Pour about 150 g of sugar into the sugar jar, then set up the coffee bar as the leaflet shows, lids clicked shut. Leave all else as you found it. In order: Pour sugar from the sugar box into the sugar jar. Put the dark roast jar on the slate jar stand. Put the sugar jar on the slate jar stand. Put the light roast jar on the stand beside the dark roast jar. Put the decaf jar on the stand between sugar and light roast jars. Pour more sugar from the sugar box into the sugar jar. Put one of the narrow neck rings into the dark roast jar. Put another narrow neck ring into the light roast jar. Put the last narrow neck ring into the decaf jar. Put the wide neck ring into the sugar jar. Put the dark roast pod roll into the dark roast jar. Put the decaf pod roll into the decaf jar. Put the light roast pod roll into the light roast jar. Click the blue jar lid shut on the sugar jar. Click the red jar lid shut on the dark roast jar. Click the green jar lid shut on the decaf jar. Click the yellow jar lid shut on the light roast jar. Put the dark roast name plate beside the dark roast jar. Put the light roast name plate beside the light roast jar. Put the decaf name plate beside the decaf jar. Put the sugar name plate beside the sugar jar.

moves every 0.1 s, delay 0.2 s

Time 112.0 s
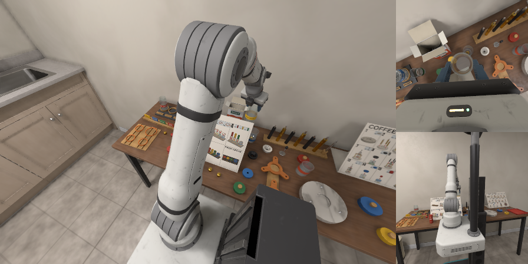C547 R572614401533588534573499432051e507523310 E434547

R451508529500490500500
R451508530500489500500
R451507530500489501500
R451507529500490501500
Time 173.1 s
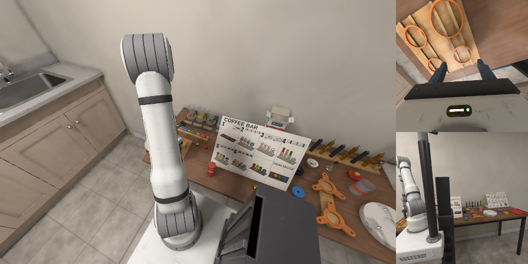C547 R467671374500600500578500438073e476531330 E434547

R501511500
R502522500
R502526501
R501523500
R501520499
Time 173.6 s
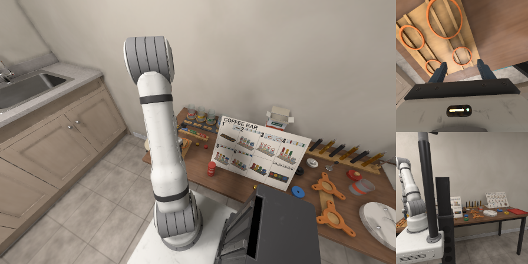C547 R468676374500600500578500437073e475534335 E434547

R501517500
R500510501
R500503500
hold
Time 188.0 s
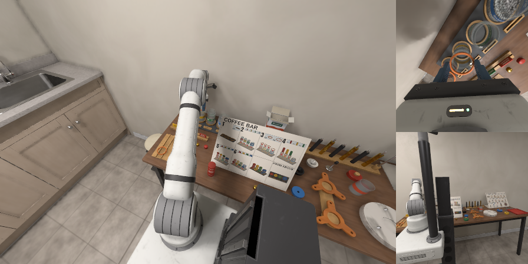C547 R509657457500600500536500407059e497572368 E434547

R500511499
R500510500
R500507500
hold
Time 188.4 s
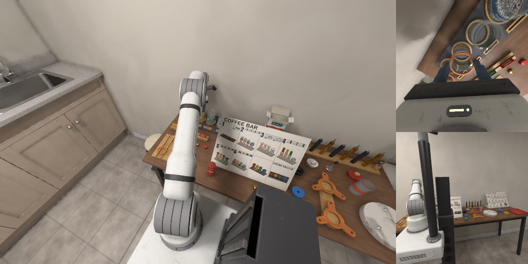C547 R509660456500600500536500407059e497574369 E434547

hold
hold
R500500500500500500512
hold
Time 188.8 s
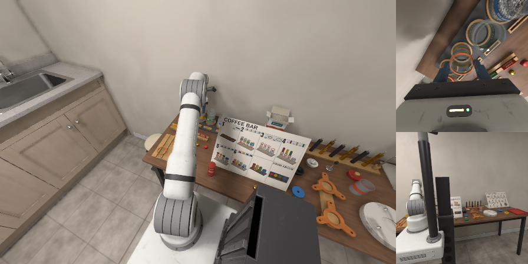C547 R509662457500600500537500407059e497574369 E434547

hold
hold
hold
hold
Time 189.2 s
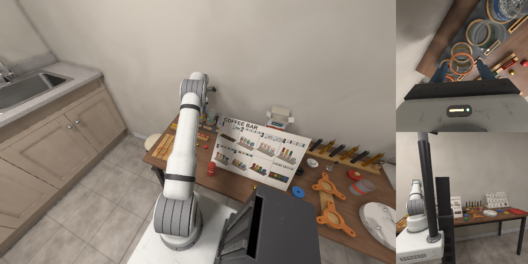C547 R509662456500600500537500407071e497574369 E434547

R500487500
R498475499
R491469490500497500500
R481474479500493500503
R472488469500491500500
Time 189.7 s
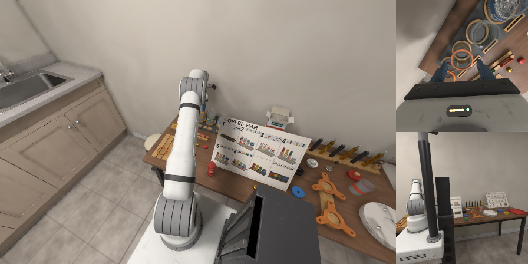C547 R508655456500600500537500407071e497572368 E434547

R467503462500489500500
R466511460499488500500
R465511460499488500500
R465511460500488500500
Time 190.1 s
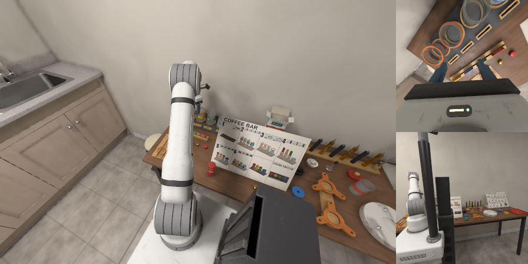C547 R496653442500600501550500414074e492557359 E434547

R465512461500488500500
R465512461499488500500
R465512461499488500500
R465511460500489501500
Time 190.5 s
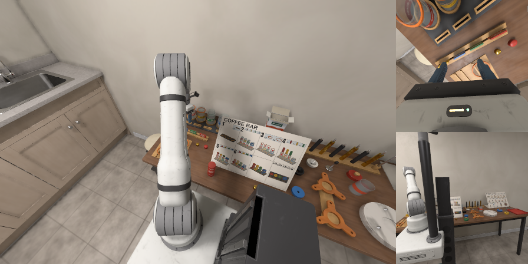C547 R480658425501600501565500424074e484546351 E434547

R466511460500489501500
R466511460499488500500
R465512461499488500500
R465512461500488500500
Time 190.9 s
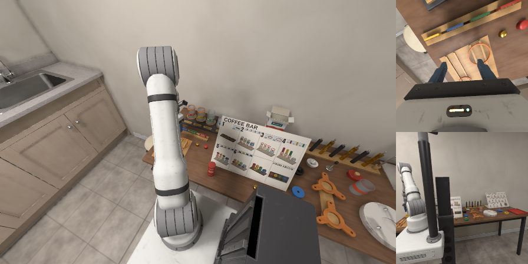C547 R466663408500600501577500436074e477540344 E434547

R466511461500488500500
R469510464499489500500
R473509469499491501500
R480507477500493501500
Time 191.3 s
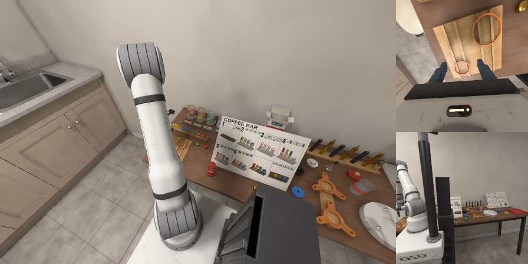C547 R451668391501600500587500451074e469537338 E434547

R486504484500495500500
R493502492
hold
hold
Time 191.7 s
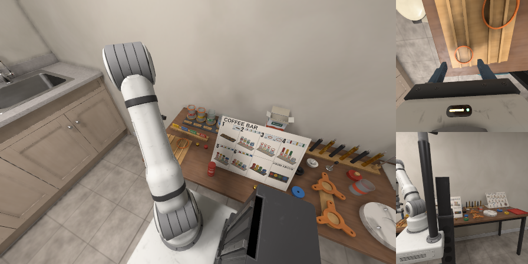C547 R443671382501600500592500460074e463536334 E434547

hold
hold
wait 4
R504511500
R506522500
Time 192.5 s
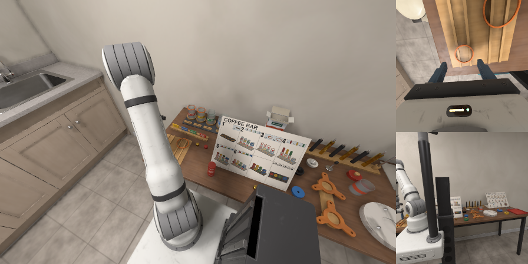C547 R443671382500600500592500460074e463536334 E434547

R506526501
R503523500
R502520500
R501517500
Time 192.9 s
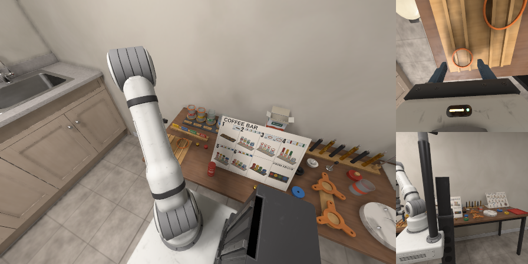C547 R444679382500600500592500460074e462540339 E434547

R500510500
hold
hold
R500500500500500500460
